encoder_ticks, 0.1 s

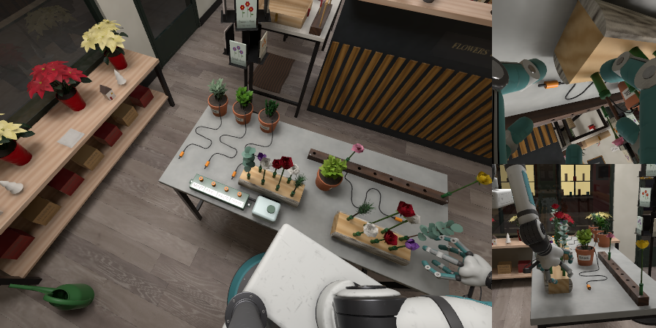R joints 54 65 86 -138 -62 27, 462 -301 126, 27 63 -73, 27 68 69, 89, tips 0 -52 147, 48 -16 147, 31 42 147, -31 42 147, -48 -16 147. Torso joints 886. Base. Camera -5 219 994, 39 27 -88, 56 -83 0
2660,2791,3023,473,1340,2360,89,0,-52,147,48,-16,147,31,42,147,-31,42,147,-48,-16,147,886,0,0,2048

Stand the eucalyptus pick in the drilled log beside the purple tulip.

2673,2751,3077,529,1398,2389,110,0,-64,147,60,-20,147,38,52,147,-38,52,147,-60,-20,147,886,0,0,2048
